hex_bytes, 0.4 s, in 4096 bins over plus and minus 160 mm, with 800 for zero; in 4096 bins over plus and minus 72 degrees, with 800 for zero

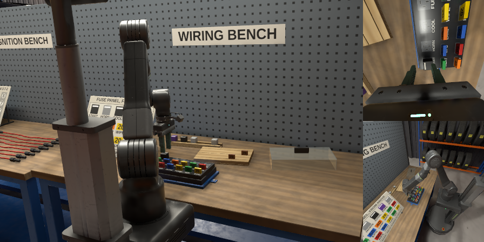R -103 562 1569, 0 100 1, -47 1 -88, 40. Base. Camera 659, -2 27 96, 100 6 0

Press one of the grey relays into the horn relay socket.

84B3B57C97FB8027D0A33800800800
